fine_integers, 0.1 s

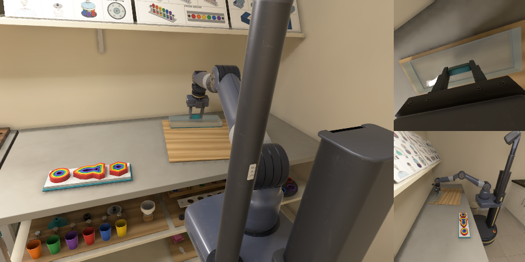R 758 -109 54, 18 -3 -98, -19 -98 0, 49. Base. Camera -360 388 558, 82 -37 -44, -38 -92 7
75751,-10932,5449,30989,-3025,2873,4945,0,0,0

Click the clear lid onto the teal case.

75655,-10718,5896,30986,-3025,2881,4113,3,-14,-1
